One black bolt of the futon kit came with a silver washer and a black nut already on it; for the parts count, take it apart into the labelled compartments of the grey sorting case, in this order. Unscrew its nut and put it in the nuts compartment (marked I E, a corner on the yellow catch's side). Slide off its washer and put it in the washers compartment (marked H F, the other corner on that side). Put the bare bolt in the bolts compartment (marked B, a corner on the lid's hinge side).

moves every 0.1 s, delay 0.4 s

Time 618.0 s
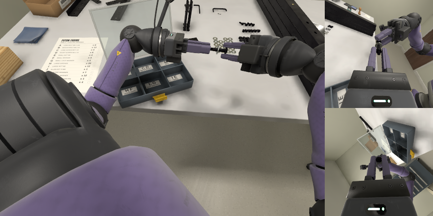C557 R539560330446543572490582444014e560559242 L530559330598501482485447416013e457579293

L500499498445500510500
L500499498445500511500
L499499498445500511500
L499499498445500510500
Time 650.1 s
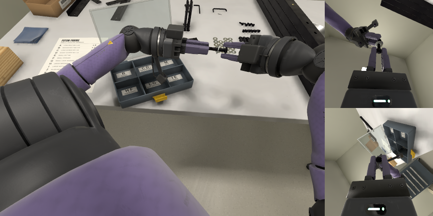C557 R539560330447543573490582444014e560559242 L529560330598501482515549586012e442564300

hold
L500499498500500500500
hold
L499499498501500500510
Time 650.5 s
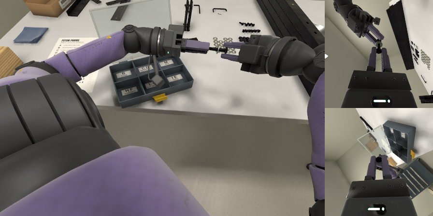C557 R539560330447543573490582444014e560559242 L530560330598501482509584554012e440559302

hold
hold
L500499498
hold
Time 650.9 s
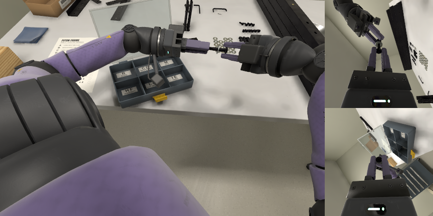C557 R539560330447543573490582444014e560559242 L529560330598501482509584554022e440559302

L499499498515500497500
L499499498538501493500
L500498498552501491500
L500499498555500490500
L499499498555500489500
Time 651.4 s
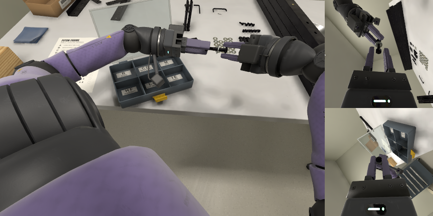C557 R539560330447543573490582444014e560559242 L529560330598501482512573568022e440560302

L499499498556501490500e515519493
L500499498556500490500
L500499498556500489500
L500499498556501490500
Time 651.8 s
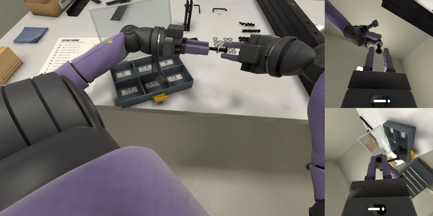C557 R539560330447543573490582444014e560559242 L529560330598501482518507598022e444567299

L500499499556501490500
L499499499556500489500
L499499498556500489500
L500499498555500490500
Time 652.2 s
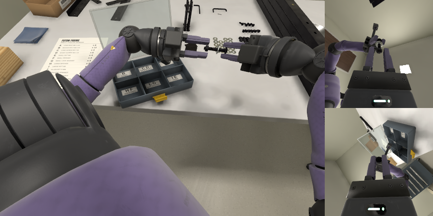C557 R539560330447543573490582444014e560559242 L530560330598501482513428568022e449574296

L500499498556500490500
L500499498556501490500
L500499498556501490500e515507499
L500499499556501489500
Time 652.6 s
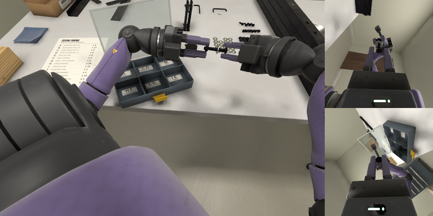C557 R539560330447543573490582444014e560559242 L529560330598501482499401489022e454578294

L500499499556501489500
L500499498556500489500
L500499498556500490500
L500498498556501490500
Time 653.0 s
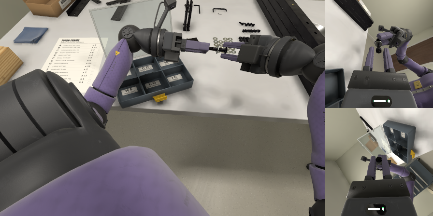C557 R539560330447543573490582444014e560559242 L529560330598501482485444418022e459581292

L500499499556501490500
L500499499556501489500
L499499498556501489500e512502499
L499499498541500493500
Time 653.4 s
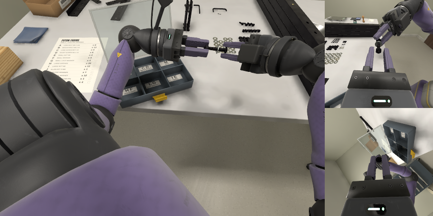C557 R539560330447543573490582444014e560559242 L529559330598501482483538409022e463582291

L500499498518500497500
hold
hold
L500499499500500500487
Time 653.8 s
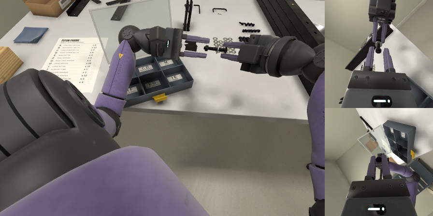C557 R539560330447543573490582444014e560559242 L529560330598501482491589455022e466583290

hold
hold
hold
hold
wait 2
